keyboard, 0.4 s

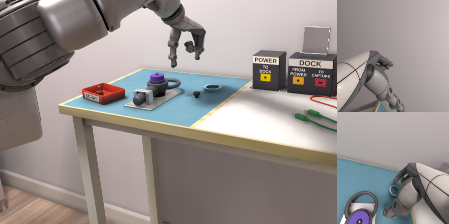R 32 276 1151, -9 98 16, 81 -2 59, 50, tips 11 5 134, 17 96 135, 7 47 80, -11 43 71. L -459 78 1394, 99 -4 10, 9 -17 -98, 104, tips 9 10 133, 25 -112 135, 6 -113 135, -11 -113 131. Base. Camera 1185, -2 36 93, 100 7 0

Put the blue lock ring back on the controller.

R> d61 f41 w18 k7 q16 l5 x1
